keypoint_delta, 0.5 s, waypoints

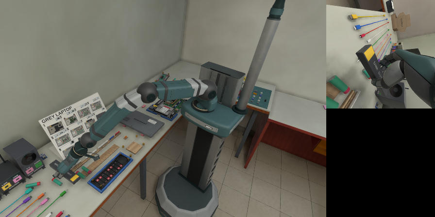R -455 828 566, -43 86 27, -54 0 -84, 35, tips 15 21 124, 24 71 125, 7 71 125. Base. Camera 1737, 3 58 81, 100 -5 0

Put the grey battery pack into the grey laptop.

R602495650508499501514499534t501521495i499490497m500490497 B500500500
